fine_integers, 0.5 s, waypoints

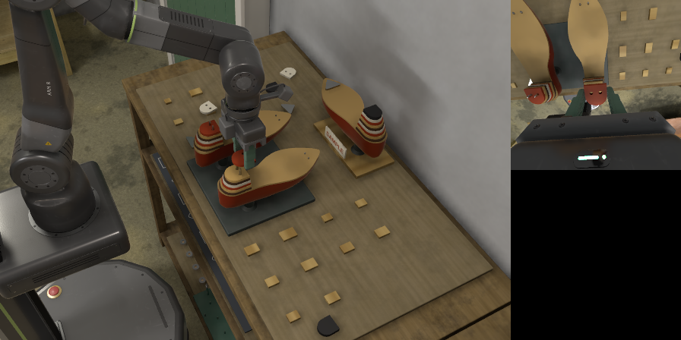R 436 -195 1061, 1 0 -100, -1 -100 0, 40. Base. Camera 106 -909 1919, 29 59 -76, 90 -44 0
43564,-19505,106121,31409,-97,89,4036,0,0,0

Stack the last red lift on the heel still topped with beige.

42221,-19062,104321,31428,-39,17,2882,-15,-47,3
